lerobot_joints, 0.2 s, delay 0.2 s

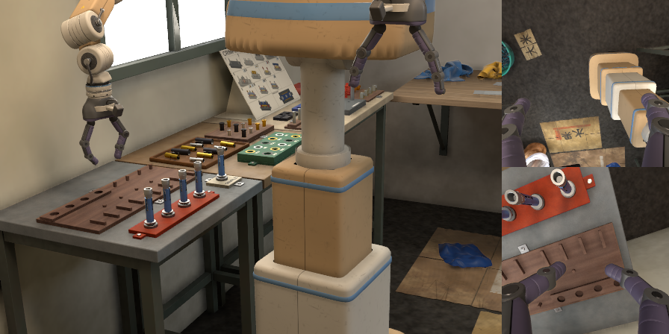R joints 12 78 -45 108 -63 -20 125, 215 -476 164, -1 1 -100, 96 -28 -1, 45, tips 0 -31 146, 0 31 146. L joints 117 48 -102 133 -84 19 -95, 294 284 415, 0 0 -100, 0 -100 0, 126, tips 0 75 146, 0 -74 147. Torso joints 732. Base. Camera 1383 713 641, -80 -53 -30, -54 84 -3
{"right_j1.pos": 12.3, "right_j2.pos": 78.1, "right_j3.pos": -44.5, "right_j4.pos": 107.7, "right_j5.pos": -62.6, "right_j6.pos": -20.1, "right_j7.pos": 124.9, "right_grip.pos": 36, "right_thumb_x.pos": 0.0, "right_thumb_y.pos": -30.9, "right_thumb_z.pos": 145.7, "right_index_x.pos": 0.0, "right_index_y.pos": 30.7, "right_index_z.pos": 146.2, "left_j1.pos": 116.8, "left_j2.pos": 47.6, "left_j3.pos": -101.7, "left_j4.pos": 133.0, "left_j5.pos": -83.8, "left_j6.pos": 18.8, "left_j7.pos": -95.4, "left_grip.pos": 100, "left_thumb_x.pos": 0.0, "left_thumb_y.pos": 74.6, "left_thumb_z.pos": 146.0, "left_index_x.pos": 0.0, "left_index_y.pos": -74.0, "left_index_z.pos": 146.6, "t1.pos": 732.1, "forward.pos": 0.0, "left.pos": 0.0, "turn_left.pos": 0.0}

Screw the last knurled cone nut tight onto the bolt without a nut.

{"right_j1.pos": 12.1, "right_j2.pos": 78.6, "right_j3.pos": -44.5, "right_j4.pos": 107.2, "right_j5.pos": -62.1, "right_j6.pos": -19.5, "right_j7.pos": 124.3, "right_grip.pos": 36, "right_thumb_x.pos": 0.0, "right_thumb_y.pos": -30.7, "right_thumb_z.pos": 145.7, "right_index_x.pos": 0.0, "right_index_y.pos": 30.8, "right_index_z.pos": 146.2, "left_j1.pos": 116.8, "left_j2.pos": 47.6, "left_j3.pos": -101.6, "left_j4.pos": 133.1, "left_j5.pos": -83.8, "left_j6.pos": 18.8, "left_j7.pos": -95.3, "left_grip.pos": 100, "left_thumb_x.pos": 0.0, "left_thumb_y.pos": 74.6, "left_thumb_z.pos": 146.0, "left_index_x.pos": 0.0, "left_index_y.pos": -74.0, "left_index_z.pos": 146.6, "t1.pos": 732.1, "forward.pos": 0.0, "left.pos": 0.0, "turn_left.pos": 0.0}
